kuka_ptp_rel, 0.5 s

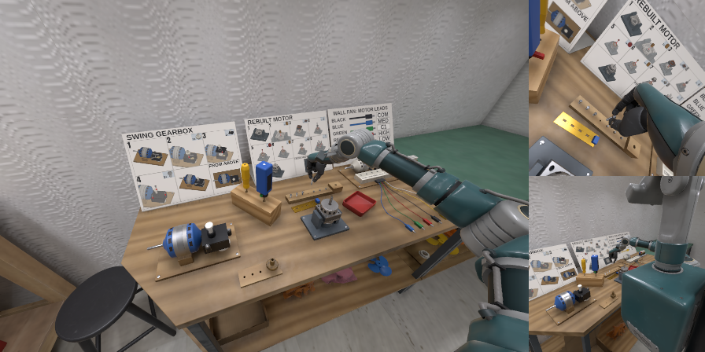R joints 84 60 -77 86 81 -57 8, 649 -287 957, 6 1 -100, 95 32 6, 0, tips 15 36 124, 16 57 125, 6 44 72, -10 41 64, -21 39 58. Torso joints 625. Base. Head -9 36. Camera 141 -18 1362, 80 -12 -59, -16 -99 0

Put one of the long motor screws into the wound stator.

PTP_REL {A1 3.55, A2 11.48, A3 4.19, A4 13.79, A5 16.49, A6 -7.66, A7 -17.95}
